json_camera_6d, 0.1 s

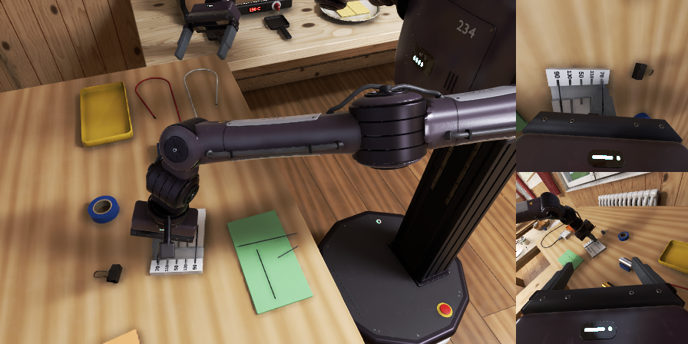R -128 -265 888, -29 92 -25, -86 -13 50, 110. L -195 152 785, -28 65 70, -96 -16 -23, 0. Camera 709, -1 -67 -74
{"right": {"position": [-0.128, -0.265, 0.888], "rotation": [-0.429, -0.360, -0.829, -0.855, -0.134, 0.501], "gripper": 0.110}, "left": {"position": [-0.195, 0.152, 0.785], "rotation": [0.038, 0.740, -0.671, -0.958, -0.164, -0.235], "gripper": 0.000}}

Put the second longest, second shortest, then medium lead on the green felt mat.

{"right": {"position": [-0.128, -0.265, 0.888], "rotation": [-0.428, -0.360, -0.829, -0.855, -0.136, 0.500], "gripper": 0.110}, "left": {"position": [-0.185, 0.143, 0.772], "rotation": [0.038, 0.734, -0.678, -0.956, -0.171, -0.238], "gripper": 0.000}}
